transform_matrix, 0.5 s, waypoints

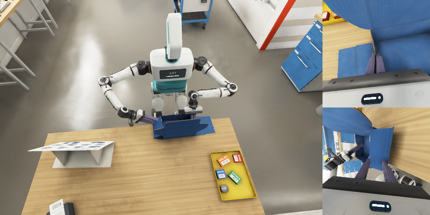R 440 -168 883, 3 82 -57, -3 -57 -82, 46. L 484 134 828, 59 1 -81, 1 -100 -1, 3. Base. Camera 1017 -133 1960, -54 2 -84, 7 100 -2
right matrix: 0.999 -0.029 0.034 0.440 -0.044 -0.570 0.821 -0.168 -0.005 -0.821 -0.570 0.883; gripper: 0.046
left matrix: 0.808 0.006 0.589 0.484 0.001 -1.000 0.009 0.134 0.589 -0.007 -0.808 0.828; gripper: 0.003
base: 0.000 0.000 0.000

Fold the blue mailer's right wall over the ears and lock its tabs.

right matrix: 1.000 -0.015 0.022 0.464 -0.025 -0.836 0.549 -0.117 0.011 -0.549 -0.836 0.874
left matrix: 0.812 -0.026 0.583 0.482 -0.022 -1.000 -0.014 0.128 0.584 -0.001 -0.812 0.827; gripper: 0.000
